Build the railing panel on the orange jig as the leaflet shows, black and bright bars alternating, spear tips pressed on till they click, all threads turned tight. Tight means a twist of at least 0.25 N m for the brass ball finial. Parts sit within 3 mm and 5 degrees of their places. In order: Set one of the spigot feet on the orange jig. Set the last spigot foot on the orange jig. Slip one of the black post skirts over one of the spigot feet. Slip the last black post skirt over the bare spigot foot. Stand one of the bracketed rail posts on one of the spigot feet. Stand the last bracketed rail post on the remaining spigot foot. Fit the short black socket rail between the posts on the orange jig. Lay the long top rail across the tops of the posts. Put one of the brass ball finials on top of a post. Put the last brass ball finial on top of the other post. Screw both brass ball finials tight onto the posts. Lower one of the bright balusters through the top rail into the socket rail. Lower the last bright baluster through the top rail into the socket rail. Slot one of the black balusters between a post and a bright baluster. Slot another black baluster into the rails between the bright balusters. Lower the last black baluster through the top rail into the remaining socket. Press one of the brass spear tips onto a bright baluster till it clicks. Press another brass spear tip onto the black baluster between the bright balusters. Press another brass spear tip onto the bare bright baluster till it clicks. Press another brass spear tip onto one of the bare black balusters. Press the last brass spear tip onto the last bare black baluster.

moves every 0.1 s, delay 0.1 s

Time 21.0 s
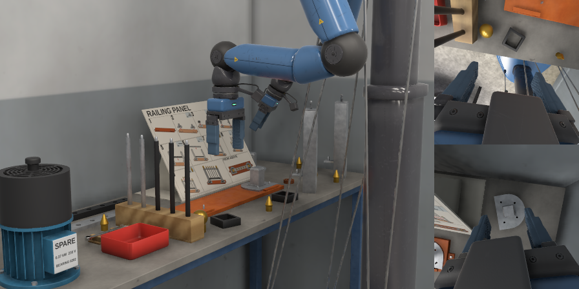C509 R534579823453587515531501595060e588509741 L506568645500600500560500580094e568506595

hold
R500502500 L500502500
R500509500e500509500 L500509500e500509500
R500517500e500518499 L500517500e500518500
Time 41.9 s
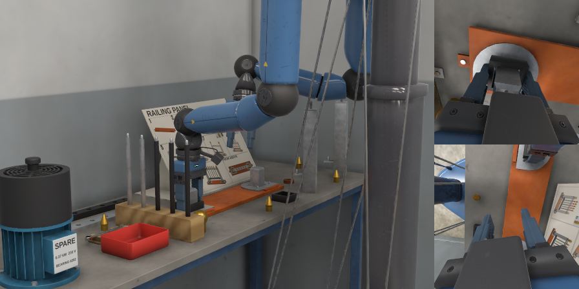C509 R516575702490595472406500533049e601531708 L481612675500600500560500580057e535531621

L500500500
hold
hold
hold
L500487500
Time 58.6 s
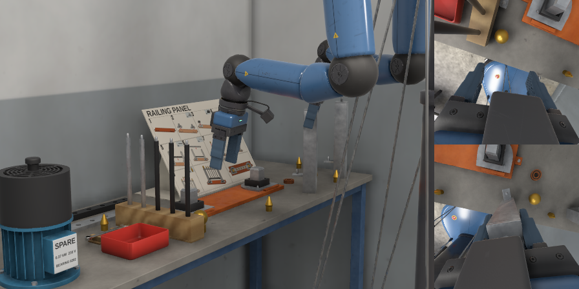C509 R570565737475597507525500597045e624516664 L504574634484598509546500589073e568515571

hold
hold
R500484500
R499470499501501500500
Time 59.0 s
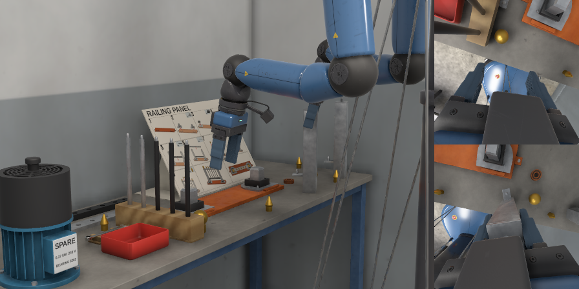C509 R570565738475597506525500597045e624516665 L504574635484598509546500589073e568515571

R491465495501505501500
R483466489500510501500
R470474481500516501500
R458484474501522501500
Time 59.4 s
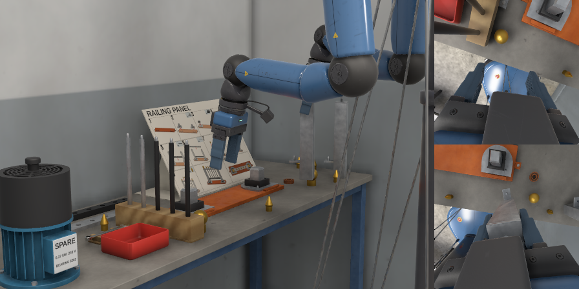C509 R565551735477597509536500593045e623516667 L504574635484598509546500589073e568515571

R454490471500525501500
R454490472500525501500
R455489471500525501500
R455488471499525501500
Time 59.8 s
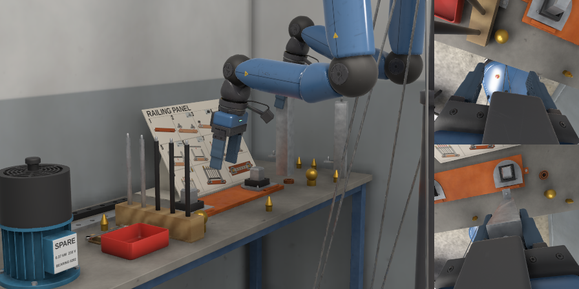C509 R544548723482597518568499574045e618516671 L503574635484598509546500589073e568515571

R456488471499525501500
R456488470500526501500
R456488469500526501500
R457487469500526501500
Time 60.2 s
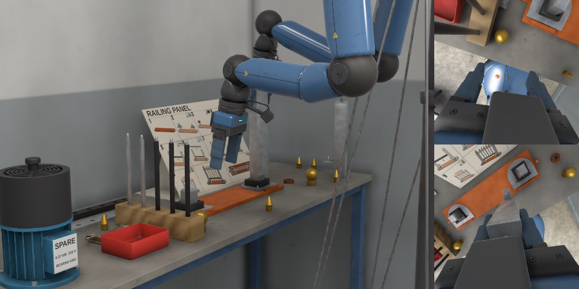C509 R524544710490597524591499542045e600514675 L504574635484598508546500589073e568515571

R457489468500527501500
R458491467500528501500
R459493466500530501500
R459495466500531501500
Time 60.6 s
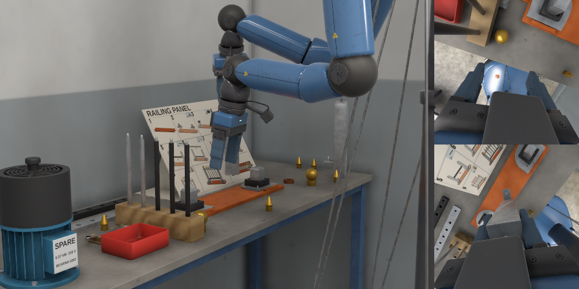C509 R505541696501596526600499501045e578506673 L503574635484598508546500589073e568515571

R459498465500533501500
R461499465499533501500
R467499469499528501500
R475499477500522501500
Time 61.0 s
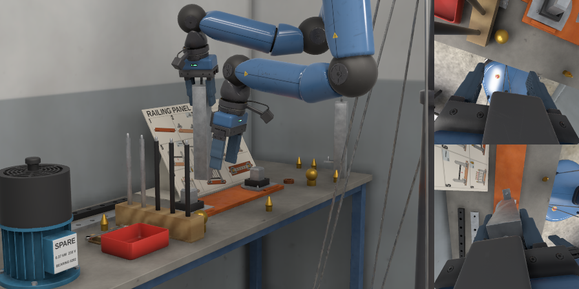C509 R487542681513597523588499453045e557490668 L503574634484598509546500589073e568515571

R488499487500513500500
hold
R502496501
hold
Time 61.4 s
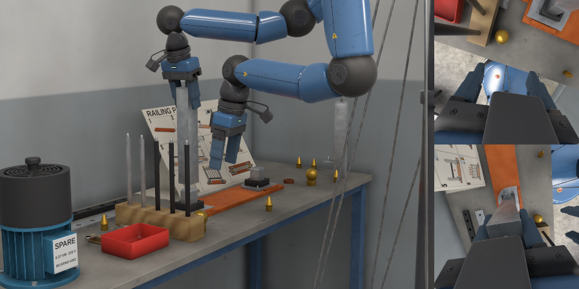C509 R481543677516597520580499440045e552485667 L503574634484598509546500589073e568515571

hold
hold
R500497499
hold
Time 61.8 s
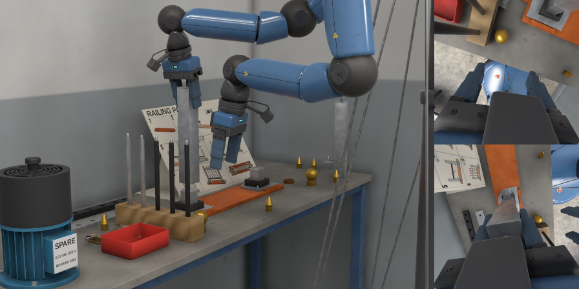C509 R482543677516597520580499440045e552485667 L503574635484598509546500589073e568515571

R501497499
hold
hold
R501501500
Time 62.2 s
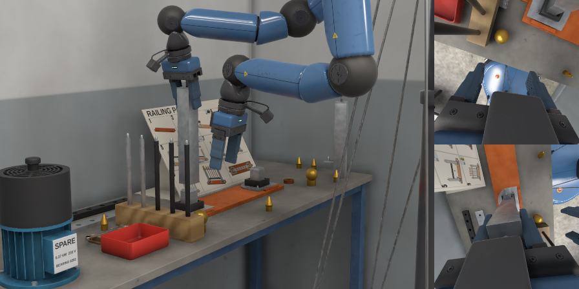C509 R482543677516597520580499440045e552485667 L503574635484598509546500589073e568515571

R502506501
R502508501
R500508500
R500509499
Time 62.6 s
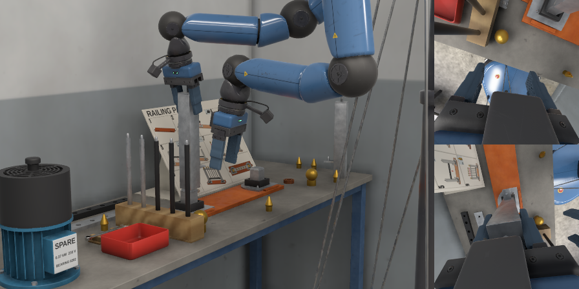C509 R482548677516597520580499440045e553486668 L503574635484598509546500589073e568515571

R501510500
R502512500
R502513500
R502511499
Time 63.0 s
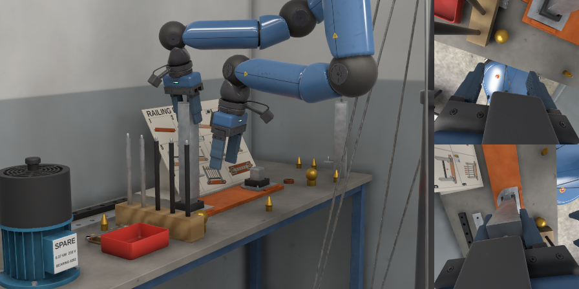C509 R482555677516597520580500440045e552485668 L503574634484598509546500589073e568515571

R501508499
R501507499
R501506499
R501503499
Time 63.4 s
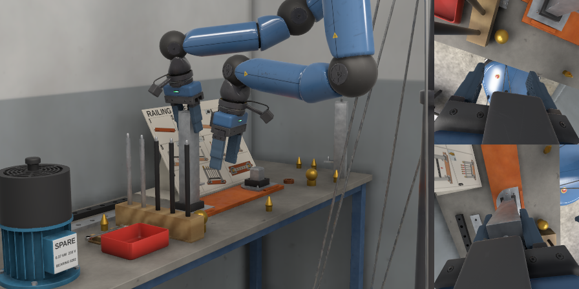C509 R482560677516597520580500440045e551484668 L503574635484598509546500589073e568515571

hold
hold
R501501500500500500511
hold
hold
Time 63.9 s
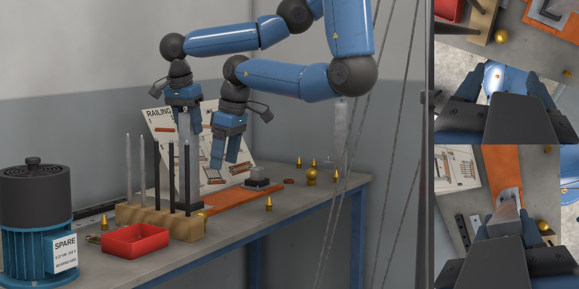C509 R482560677516597521580500440045e551483667 L503574634484598509546500589073e568515571

hold
hold
hold
hold
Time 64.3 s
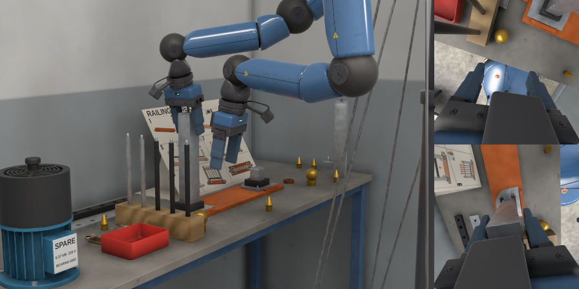C509 R482560677516597521580500440056e551483667 L504574634484598509546500589073e568515571

hold
hold
hold
hold
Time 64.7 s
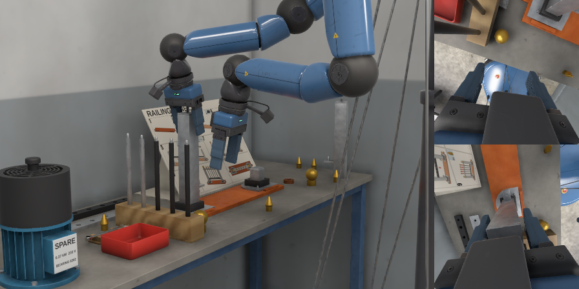C509 R482560677516597521580500440056e551483667 L504574634484598509546500589073e568515571

hold
hold
R500485500
R500471500
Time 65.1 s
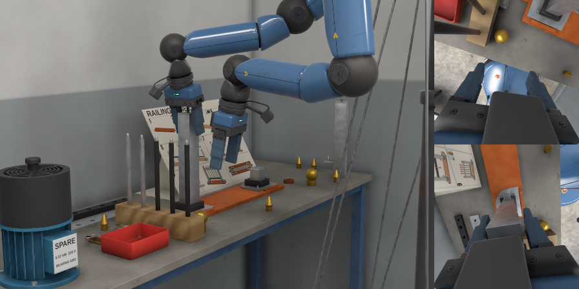C509 R482558677516597521580500440056e551484667 L503574634484598509546500589073e568515571

R500465500
R501463501500500500510
R502462503
R506466507501499500500
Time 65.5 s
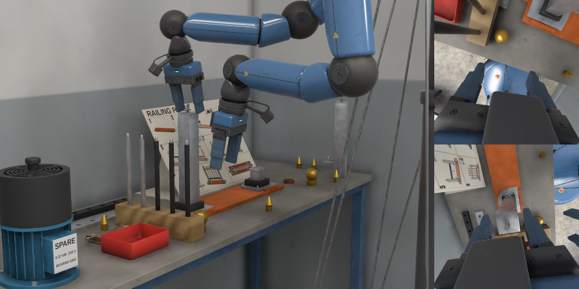C509 R483542678515597520580500440056e554487668 L504574634484598509546500589073e568515571

R514479519502497502500
R523493532502495503500
R530502539502494503500
R534506541502495503500
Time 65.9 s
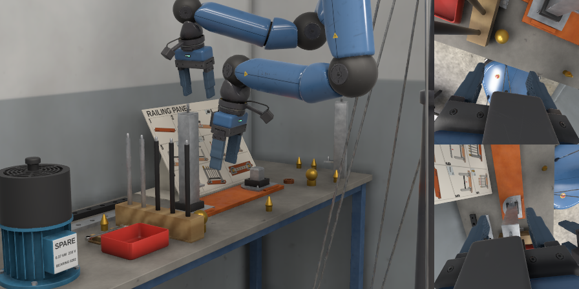C509 R490536687510597523583505445066e561494671 L503574634484598509546500589073e568515571

R536507541502496503500
R536506540502496502500
R537504539501496501500
R538503538501497501500
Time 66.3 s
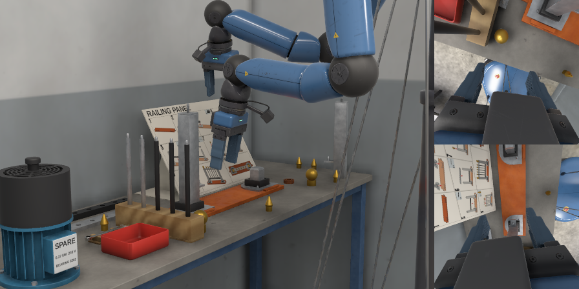C509 R508539707504596526587510451066e581507677 L504574634484598509546500589073e568515571

R538503538501498500500
R538502538500498499500
R539501537
R540501537500499500500
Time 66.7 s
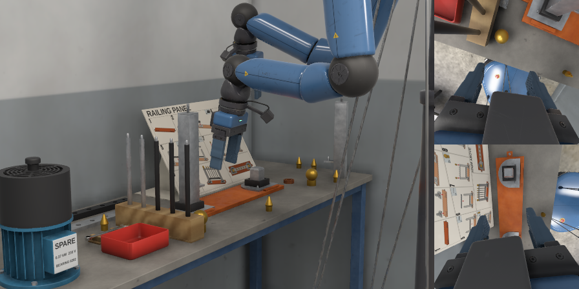C509 R526540724503596526588510454066e594512681 L504574634484598509546500589073e568515571

R540500537500498500500
R540500536500499499500
R540500536500499498500
R540500536
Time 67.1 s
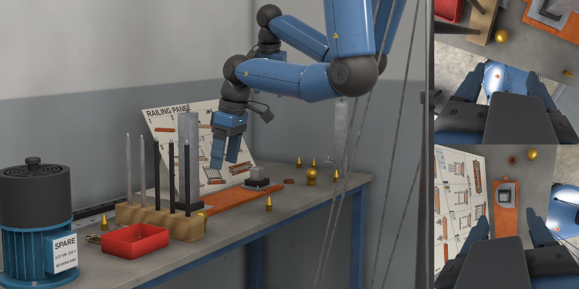C509 R544540740503597525589509456066e603514682 L504574634484598509546500589073e568515571

R540499536500499498500
R541499536
R541499535500499499500
R541499535499499498500
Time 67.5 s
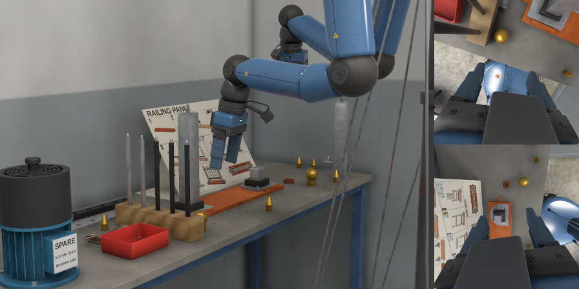C509 R563540756504597525590507457066e608514685 L504574634484598509546500589073e568515571

R541499535499499498500
R541500535500499498500
R541500535500498498500
R542499535500498498500
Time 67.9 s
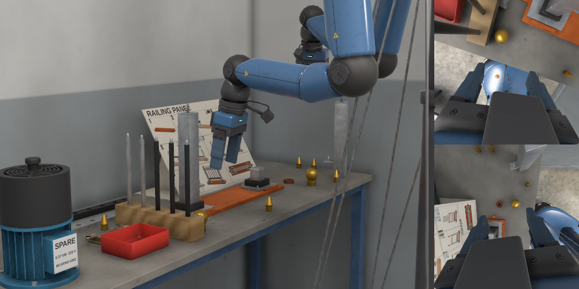C509 R582540771506597523591505459066e611513691 L504574634484598509546500589073e568515571

R543499534500498498500
R542500531500497497500
R538500525501496497500
R531500518501496497500
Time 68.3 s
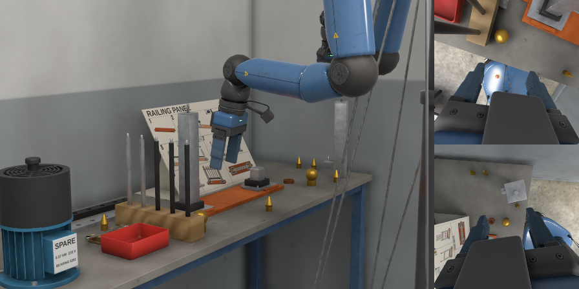C509 R600540784507597524593502464066e614512698 L504574635484598509546500589073e568515571

R517500509
R505499503
hold
hold
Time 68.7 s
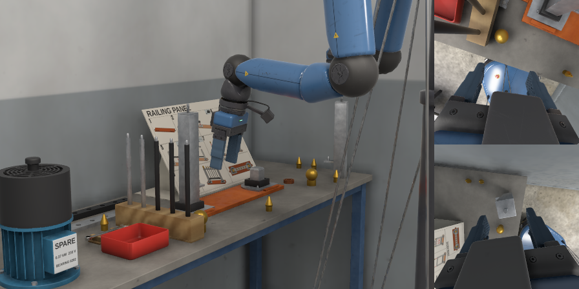C509 R605540786509597524594500466066e615511699 L504574634484598509546500589073e568515571

hold
hold
R500514502
R501528503
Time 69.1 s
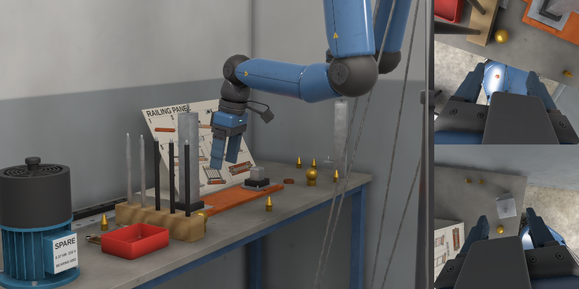C509 R605543787509597524594500466066e615511699 L504574634484598509546500589073e568515571

R501534504
R501534505
R501533505
R501530504501500500460
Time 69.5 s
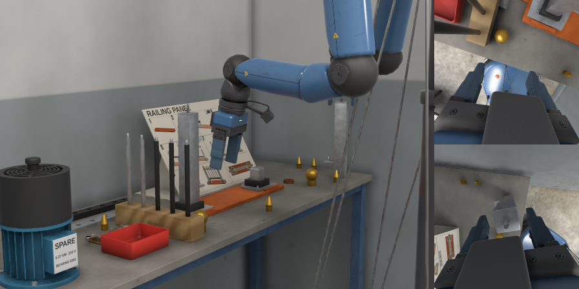C509 R605558789509597524594500466066e615512697 L504574634484598509546500589073e568515571

R501523503501500500460
R501515501500500500460
hold
R500501500500500500460
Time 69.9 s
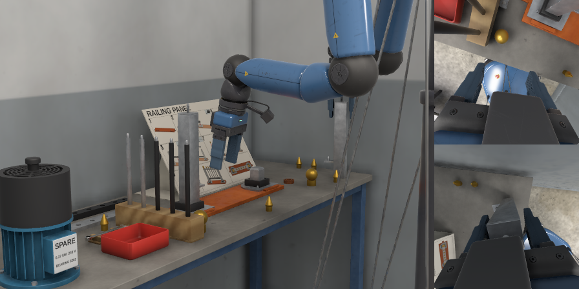C509 R606565790509597524594500466051e615512697 L504574634484598509546500589073e568515571

R500500500500500500460
R500500500500500500490
R500500500500500500490
R500500500500500500490
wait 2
R500487500
R499474500500499500500
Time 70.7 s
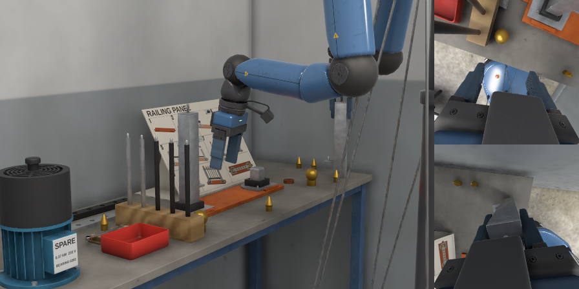C509 R606565790509597524594500466045e615512697 L504574634484598509546500589073e568515571

R494465499501497500500
R487463493502494501500
R474471485501488501500
R462482479501482500500
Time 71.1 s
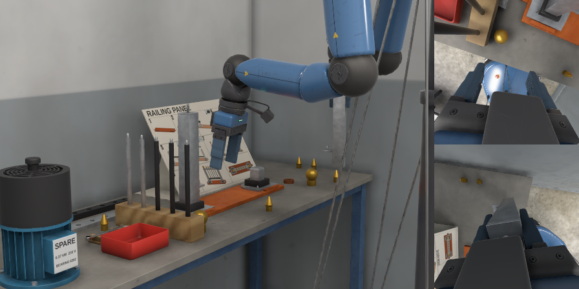C509 R603554789507597524596500470045e615512697 L504574635484598508546500589073e568515571

R456488475501479500500
R455488474500478501500
R456487475500478501500
R456486474501478500500
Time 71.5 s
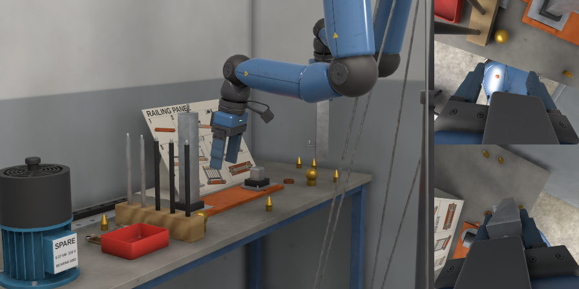C509 R582548777498597525600500505045e612513691 L503574635484598508546500589073e568515571

R457485473501477500500
R458484473500477501500
R458485472500477501500
R457488472500478500500
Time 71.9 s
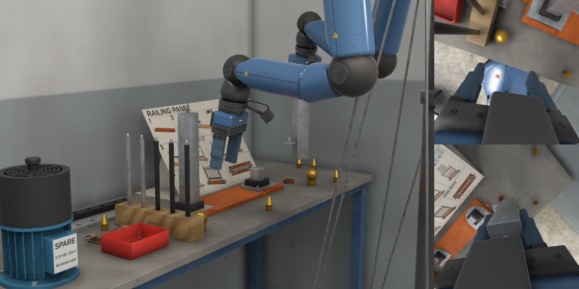C509 R563543766490597524592500539045e609514688 L504574635484598508546500589073e568515571

R457492471500479500500
R458495470500480501500
R459498470500480501500
R460499471500482500500
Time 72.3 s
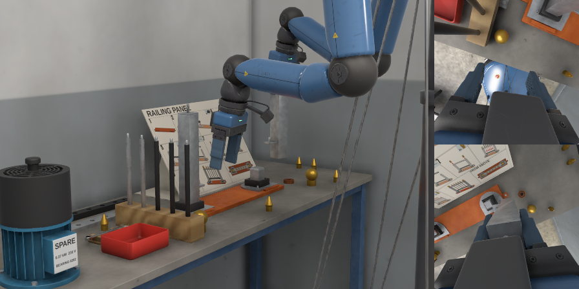C509 R544541754483597519575500566045e604513687 L503574635484598508546500589073e568515571

R467499475500485500500
R476499481500489500500
R488498490
R497497497500499501500
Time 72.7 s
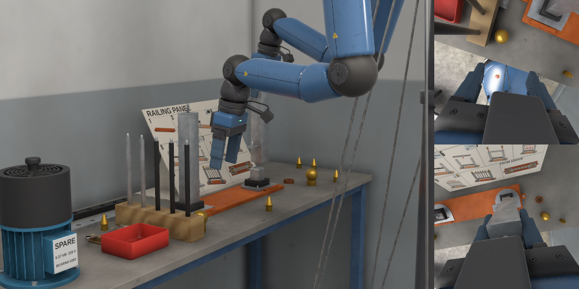C509 R530543744480597515560500580045e600512687 L503574635484598509546500589073e568515571

hold
R502496500
hold
hold
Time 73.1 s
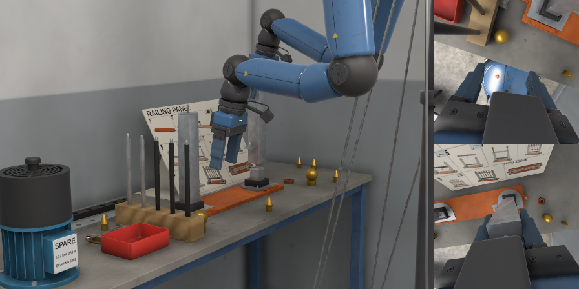C509 R530543744479597515560500580045e600512687 L504574635484598509546500589073e568515571

hold
R500495499
hold
hold
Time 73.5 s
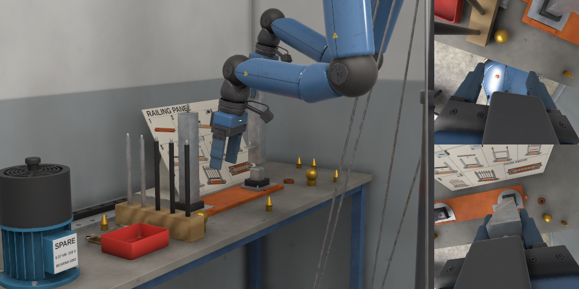C509 R530542744479597515560500580045e600512687 L503574635484598509546500589073e568515571

hold
R502502499
R503508500
R503510499
R502510499
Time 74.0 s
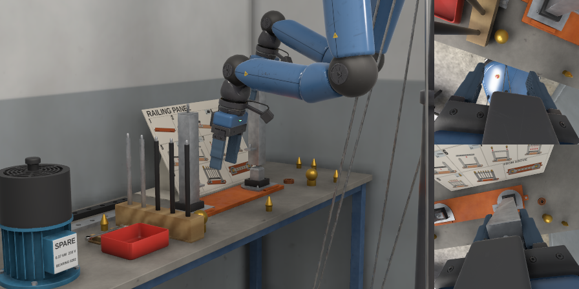C509 R530546745479597516560500580045e602513686 L503574635484598509546500589073e568515571

R501514499
R500518500
R500517499
R500513499
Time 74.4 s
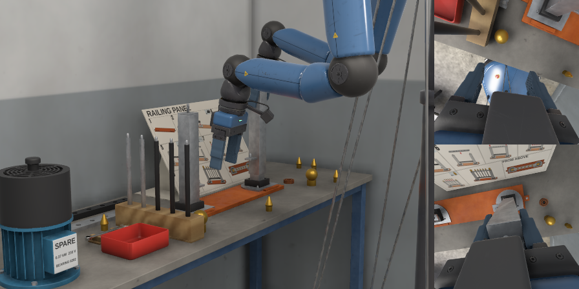C509 R530554745479597515560500580045e603513685 L503574635484598509546500589073e568515571

R501510499
R501508499
R501504499
hold
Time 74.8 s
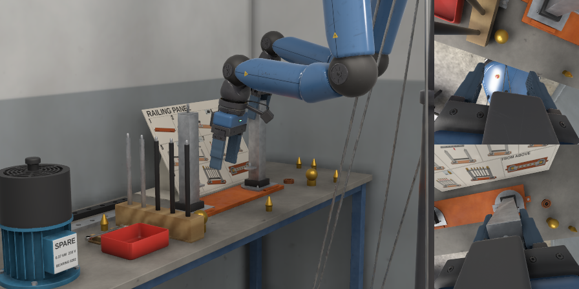C509 R530560745479597515560500580045e603513684 L503574635484598509546500589073e568515571

hold
R501500499500500500511
hold
hold
hold
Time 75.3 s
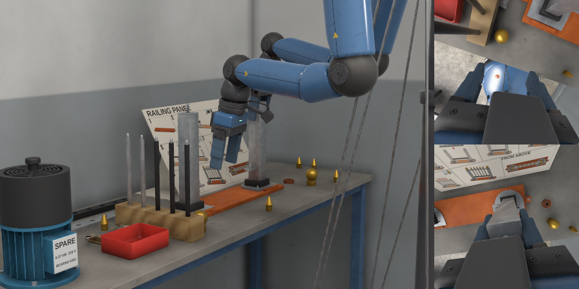C509 R530560745479596516560500580046e603513684 L504574634484598509546500589073e568515571

hold
hold
R500500500
hold
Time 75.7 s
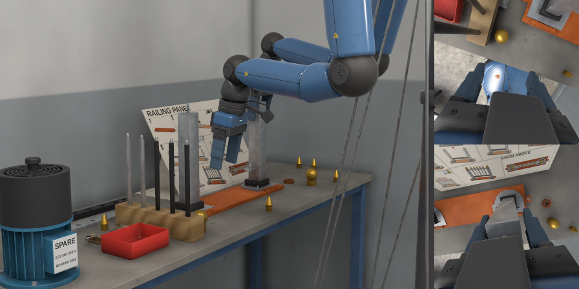C509 R530560745479597516560500580056e603514684 L504574634484598509546500589073e568515571

hold
R500500500
hold
R500500500
R500501501
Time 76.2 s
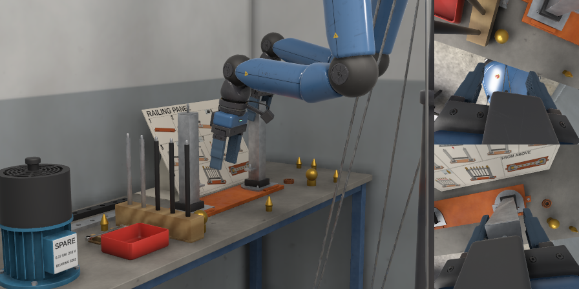C509 R530560745479597515560500580056e603514684 L504574634484598509546500589073e568515571

hold
R500500500
hold
hold
R500485500 L493493503500492501481
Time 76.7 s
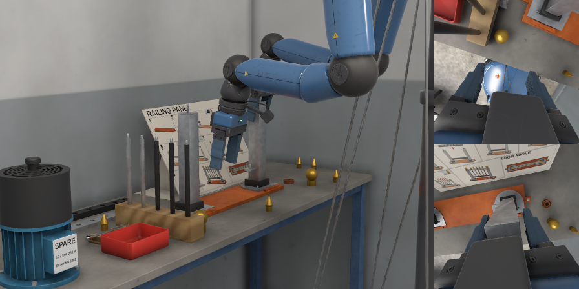C509 R530560745479597515560500580056e603513684 L504574634484598509546500589073e568515571

R500471500 L484485506500483501500
R500465500 L477480508501476501500
R500464500 L474477509501472502500
R502463498500501500500 L472475510500470502500
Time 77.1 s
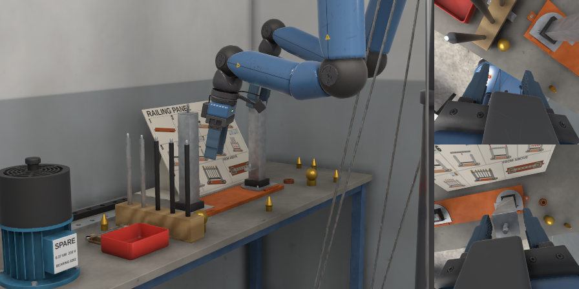C509 R530546745479596516560500580056e601513686 L495566638480598503513499599054e561516578

R507466494500503500500 L472474510499469502500
R519479486501508500500 L473474509499470502500
R531493477501513501500 L475476509500471502500
R539503471501516502500 L480480507500476501500
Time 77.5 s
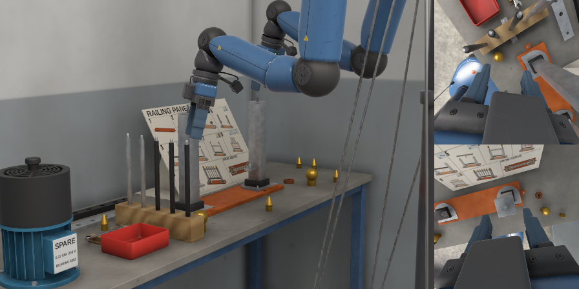C509 R538536739480596519569500572056e606514682 L482555643478597493467500595054e549516590

R543508469502517502500 L486484505499483501500
R543511468502518501500 L492491502499491501500
R543512468502518501500 L498498500500497500500
R543511468502517501500 L500500500
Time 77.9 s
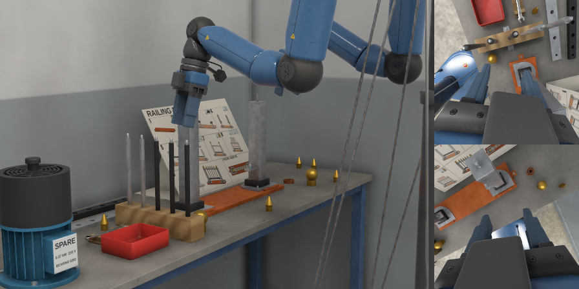C509 R554540726483595526584500554056e621516670 L478551644479597488452500588054e545515595

R543511468502517501500
R542511469502518501500
R542511470502517501500
R536510474502515500500
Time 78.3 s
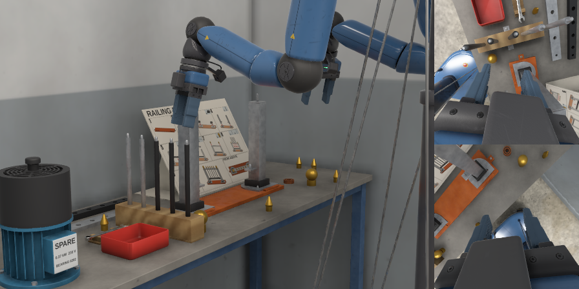C509 R573545712490594533596500529056e644512656 L478551644479597488452500588054e544515595

R527507481501511500500
R514504490501506500500
hold
hold
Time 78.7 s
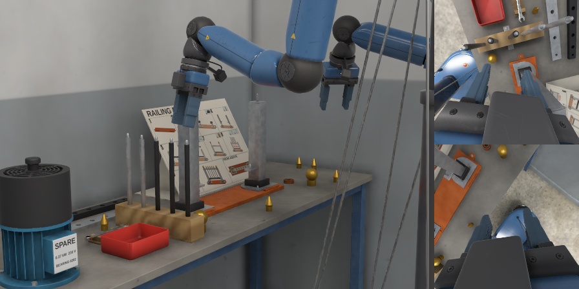C509 R583548704494593537599500516056e660506655 L479551644479597488452500588054e545515595

hold
hold
B504500500
B510500500
